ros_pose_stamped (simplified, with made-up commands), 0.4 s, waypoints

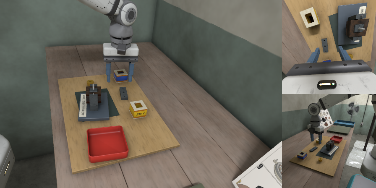R 511 315 931, 1 0 -100, -100 -1 -1, 64. Camera 438 -328 1305, 20 81 -56, 98 -17 10
pose: {position: {x: 0.5107, y: 0.3152, z: 0.9313}, orientation: {x: -0.711, y: 0.703, z: -0.002, w: 0.002}}
gripper: {position: 0.0638}

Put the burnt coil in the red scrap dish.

pose: {position: {x: 0.4335, y: 0.2629, z: 0.9716}, orientation: {x: -0.711, y: 0.703, z: -0.002, w: 0.001}}
gripper: {position: 0.0637}
